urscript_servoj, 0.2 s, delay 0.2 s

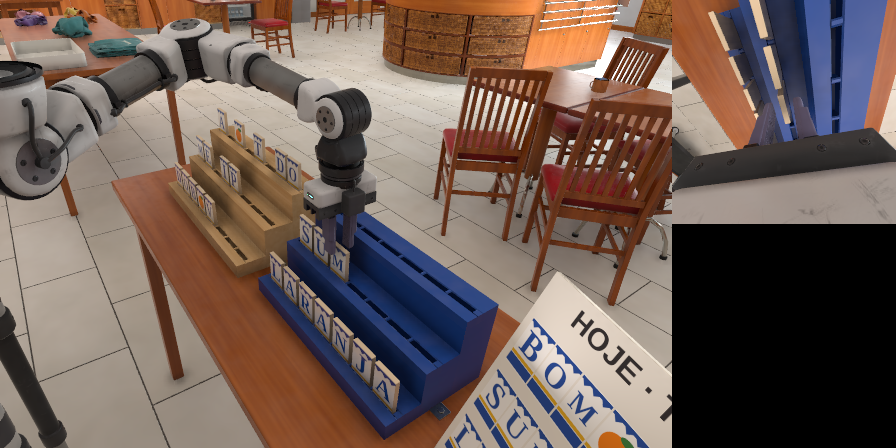R joints -33 103 92 114 80 83 10, 649 -186 157, 1 0 -100, 100 0 1, 26. Torso joints 660. Base. Camera 269 -709 592, 49 69 -52, 82 -57 2
servoj([-0.5746, 1.7923, 1.6084, 1.9954, 1.3898, 1.4457, 0.1671])
rq_move(194)
set_torso([0.660])
set_base([0.000, 0.000, 0.0000])

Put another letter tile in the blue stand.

servoj([-0.7541, 1.8502, 1.4815, 1.9937, 1.2786, 1.5381, 0.3257])
set_base([0.000, 0.000, 0.0001])
